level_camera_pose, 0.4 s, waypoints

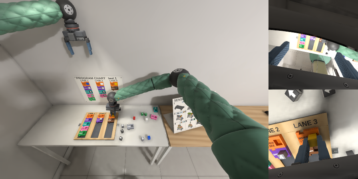R -194 711 501, -10 99 -9, 100 10 -1, 19. L -344 185 605, 0 100 0, 100 0 0, 110. Camera 760, 0 63 77, 100 0 0
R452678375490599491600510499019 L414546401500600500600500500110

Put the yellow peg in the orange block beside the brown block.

R452680375496600498600504500000
